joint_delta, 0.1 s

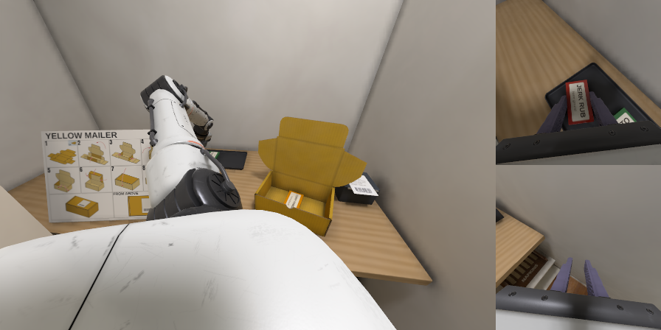R joints 127 16 -109 129 -106 71 -69, 425 -12 1002, 62 10 -78, 12 -99 -3, 30. L joints 42 115 -102 58 105 -48 82, -67 893 874, -37 39 -84, 72 69 0, 55. Torso joints 325. Base. Head 80 33. Camera 86 88 1314, 15 83 -54, 98 -18 0

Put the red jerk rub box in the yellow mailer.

L488524536509495475488490 B500500500
